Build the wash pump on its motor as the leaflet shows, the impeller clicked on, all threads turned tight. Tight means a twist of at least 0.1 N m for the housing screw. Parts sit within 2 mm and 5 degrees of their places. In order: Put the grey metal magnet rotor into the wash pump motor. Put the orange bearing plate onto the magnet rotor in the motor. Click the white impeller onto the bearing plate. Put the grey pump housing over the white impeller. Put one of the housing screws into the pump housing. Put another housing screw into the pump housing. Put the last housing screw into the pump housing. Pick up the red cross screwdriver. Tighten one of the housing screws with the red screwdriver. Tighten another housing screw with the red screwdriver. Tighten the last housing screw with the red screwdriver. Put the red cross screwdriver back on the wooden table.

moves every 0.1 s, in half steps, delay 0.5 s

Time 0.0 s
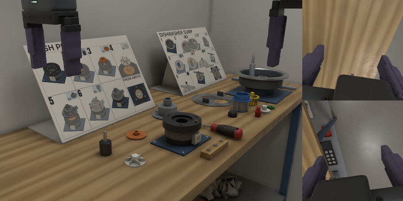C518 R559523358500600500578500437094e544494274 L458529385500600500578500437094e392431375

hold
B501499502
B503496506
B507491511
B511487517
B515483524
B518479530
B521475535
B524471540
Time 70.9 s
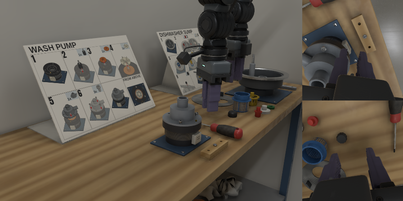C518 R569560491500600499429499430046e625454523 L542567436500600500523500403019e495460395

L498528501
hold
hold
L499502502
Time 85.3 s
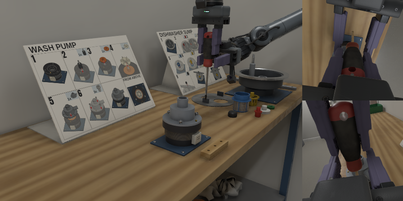C518 R542540468436506423423500564046e658497521 L544534470500600500577500436033e512441407

R547500555 L489494476500462500500e480496481
R528500532 L478490460500438500500e474482466
R510500514 L473488447500418500500e464484454
L471492442500410500500e463484450
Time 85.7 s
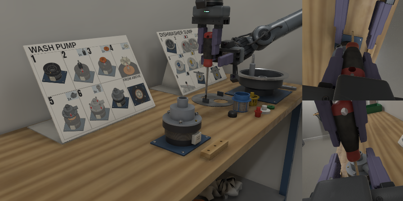C518 R550540477436506423423500564046e666493520 L544534470500600500577500436033e512441407

L471498442500412500500e464492452
L479506454498426501500e469506465
L487514470498446499500e478516479
L494518485499466498500
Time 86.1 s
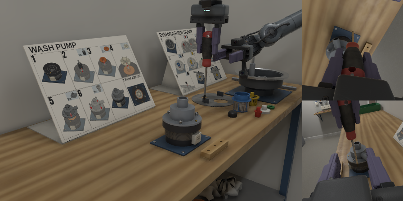C518 R559540487436506423423500564046e670490519 L541533464500600500594500467033e506439401

L496518495500480500500
L499514498
L500506500500498500500
hold
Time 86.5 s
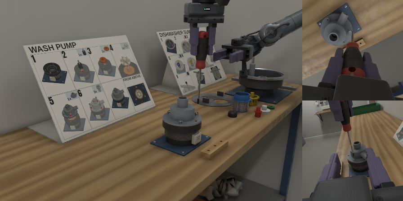C518 R558540487436506423423500564046e670490519 L536533453500600500598500522033e500438393

hold
L501512502
L499522502500508500500
L498516501500548500500
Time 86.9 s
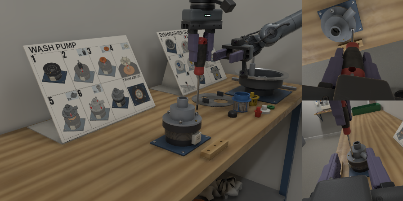C518 R558540487436506423423500564046e670490519 L535536451500600499592500539033e498441392

L499508498500592500500e509480502
L499506498501614502500e513472503
L499506498501618502500
L498506499501616502500e515474502
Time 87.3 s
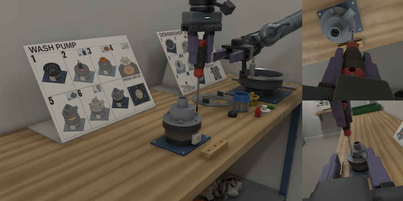C518 R558540487436506423423500564046e670490519 L535539452500600500593500537033e498443393

L498506499500618500500
L498506499502618501500e520472505
L499506498502618501500
L500506500502618501500
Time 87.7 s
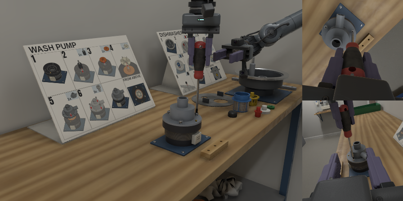C518 R558540487436506423423500564046e670490519 L534539451501600499596499471033e500439393

L500506500501618502500e527472509
L499506502502616501500
L499506502502616501500e527472507
L501506502502618501500
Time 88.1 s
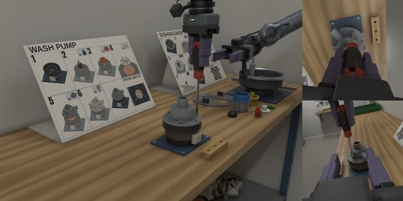C518 R558540487436506423423500564046e670490519 L534539451501600499528499404033e504432393

L501506502502618501500
L502506499502618501500e531474508
L502506499502618499500
L502506501502618499500e519488507
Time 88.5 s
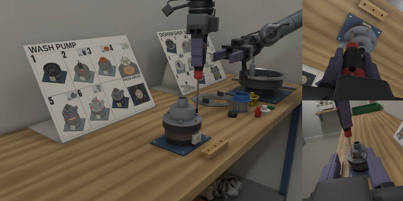C518 R558540487436506423423500564046e670490519 L534539451501600499453500412033e508427394

L502506501502618499500
L502506499502618499500e502500501
L502506499502616499500e496504499
L502506499502618499500e496504501
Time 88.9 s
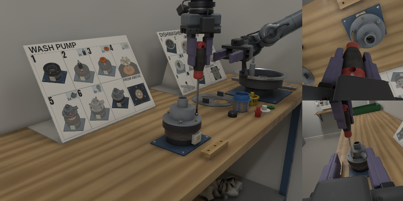C518 R558540487436506423423500564046e670490519 L534539452500600499402500481033e514421396

L502506499502618499500e496504501
L502506499502618499500e502500501
L501506498502618499500e498504501
L501506498502618499500
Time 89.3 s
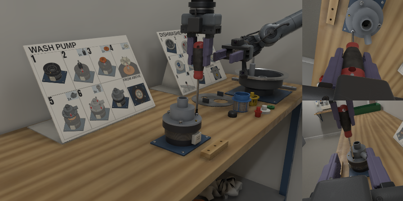C518 R558540487436506423423500564046e670490519 L534539452500600499431501572033e518419397

L501506498500608500500
L502506499500568500500
hold
hold
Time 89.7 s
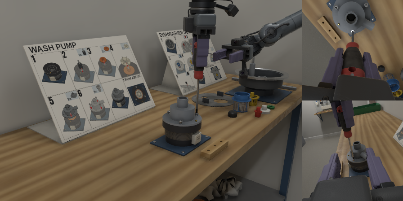C518 R558540487436506423423500564046e670490519 L535539452500600499501501600033e518419397

hold
L502498499
L502490499500494500500
L500490500500454500500
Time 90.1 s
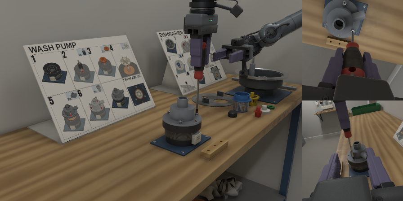C518 R558540487436506423423500564046e670490519 L535539451500600499560501580033e521416397

L498496501500410500500
L499500502500390500500
L501500502500388500500
L500500500500388500500
L498500501500388500500
